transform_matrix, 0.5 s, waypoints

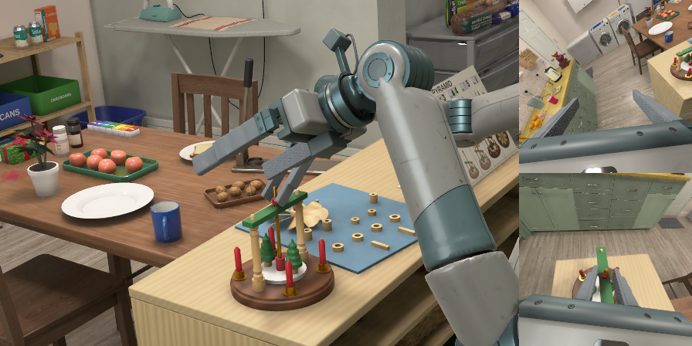R 711 18 206, 29 65 -71, 91 -40 0, 35. L 460 554 491, 86 1 -52, -21 -91 -36, 128. Base. Camera -105 1473 876, 47 -81 -35, -88 -47 -9
right matrix: 0.286 0.915 0.285 0.711 0.646 -0.404 0.647 0.018 0.707 -0.001 -0.707 0.206; gripper: 0.035
left matrix: 0.474 -0.206 0.856 0.460 -0.416 -0.909 0.012 0.554 0.776 -0.362 -0.517 0.491; gripper: 0.128
base: 0.000 0.000 0.000

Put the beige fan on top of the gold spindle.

right matrix: 0.316 0.894 0.317 0.710 0.633 -0.447 0.632 -0.049 0.707 0.001 -0.707 0.235; gripper: 0.038
left matrix: 0.474 -0.205 0.857 0.460 -0.417 -0.909 0.013 0.554 0.776 -0.363 -0.516 0.491
base: 0.000 0.000 0.001
